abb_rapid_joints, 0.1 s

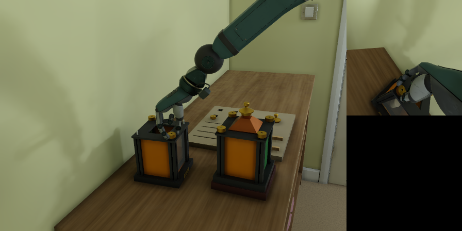R joints 32 44 86 14 -2, 631 -347 955, -2 -1 -100, 86 -51 -1, 1, tips 1 35 124, 29 57 125, 6 45 70. Torso joints 662. Base. Camera 910 433 1353, -32 -87 -38, -93 37 -6
MoveAbsJ [32.5,43.9,86.0,13.8,-2.1], vmax, fine, tool0;
g_MoveTo 0.9;
Set_thumb [0.8,35.1,124.3];
Set_index [28.8,57.4,124.6];
Set_middle [6.4,44.5,69.9];
Set_torso [662.2];
Set_base [0.0,0.0,0.0];

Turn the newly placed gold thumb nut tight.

MoveAbsJ [32.5,44.0,86.0,13.8,-2.1], vmax, fine, tool0;
g_MoveTo 0.0;
Set_thumb [14.2,48.0,122.3];
Set_index [22.1,44.8,120.5];
Set_middle [6.4,44.5,69.1];
